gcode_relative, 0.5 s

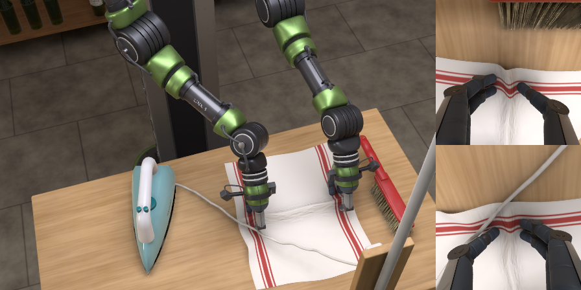R 554 48 18, 0 0 -100, -100 9 0, 33, tips 0 -24 146, 12 27 146, -12 26 147. L 568 268 17, -1 0 -100, 100 -9 -1, 33, tips 0 23 145, 12 -28 146, -12 -27 146. Camera 1277 -198 1299, -60 13 -79, 28 96 -5

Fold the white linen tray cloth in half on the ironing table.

T1 G91 G1 X0.0 Y0.0 Z0.0 A0.0 B0.0 C0.0 S16.4
T1 M100 (thumb) 0.0 6.6 -0.1
T1 M100 (index) 0.0 -4.9 -0.1
T1 M100 (middle) 0.0 -6.1 -0.1
T2 G91 G1 X-0.1 Y0.0 Z-0.6 A0.0 B0.0 C0.0 S18.2
T2 M100 (thumb) 0.0 -6.7 0.0
T2 M100 (index) 0.0 4.4 -0.1
T2 M100 (middle) 0.0 4.2 -0.1
